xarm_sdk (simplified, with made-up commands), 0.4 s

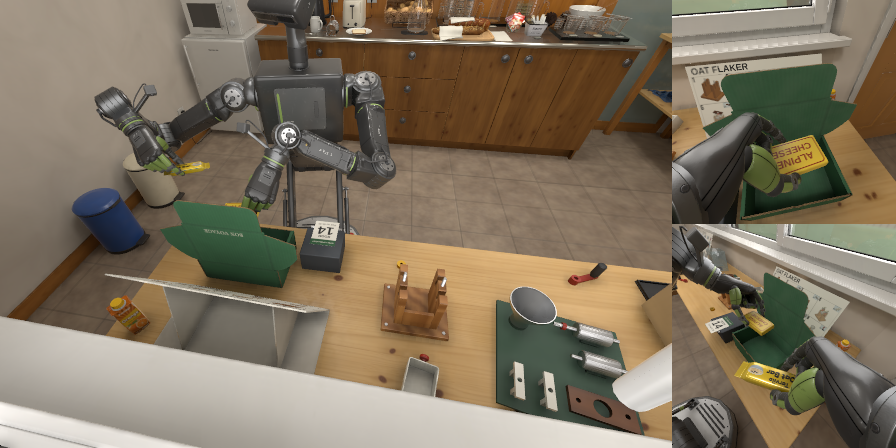R 345 -344 261, -16 45 -88, 95 32 -1, 17, tips 15 24 125, 15 68 126, 7 45 63, -10 42 56, -22 42 51. L 472 -146 213, -3 -54 -84, -100 6 0, 33, tips 16 -13 124, 15 -78 125, 6 -45 62, -10 -43 56, -22 -42 51. Base. Camera 1084 98 756, -70 0 -71, 2 100 -2
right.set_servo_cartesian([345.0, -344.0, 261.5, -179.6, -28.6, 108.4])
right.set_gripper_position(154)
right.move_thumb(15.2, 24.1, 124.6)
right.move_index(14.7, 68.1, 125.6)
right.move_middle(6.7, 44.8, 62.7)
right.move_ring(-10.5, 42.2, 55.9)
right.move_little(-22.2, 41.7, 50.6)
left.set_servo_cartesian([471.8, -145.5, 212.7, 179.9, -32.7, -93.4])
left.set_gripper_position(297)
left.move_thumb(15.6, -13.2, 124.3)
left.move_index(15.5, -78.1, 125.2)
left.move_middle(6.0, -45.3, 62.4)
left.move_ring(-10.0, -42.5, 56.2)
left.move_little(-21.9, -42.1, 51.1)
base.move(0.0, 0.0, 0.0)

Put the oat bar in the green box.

right.set_servo_cartesian([344.7, -343.8, 261.7, -179.5, -28.6, 108.3])
right.set_gripper_position(20)
right.move_thumb(15.7, 33.9, 122.6)
right.move_index(16.1, 58.4, 123.6)
right.move_middle(6.7, 44.8, 62.6)
right.move_ring(-10.7, 42.4, 55.8)
right.move_little(-21.6, 41.8, 51.4)
left.set_servo_cartesian([471.6, -145.3, 213.0, 179.9, -32.7, -93.4])
left.set_gripper_position(160)
left.move_thumb(16.2, -25.5, 123.2)
left.move_index(16.5, -66.1, 123.4)
left.move_middle(6.0, -45.3, 62.3)
left.move_ring(-10.4, -42.0, 56.7)
left.move_little(-21.5, -42.1, 51.3)
base.move(-12.9, -39.8, 0.0)
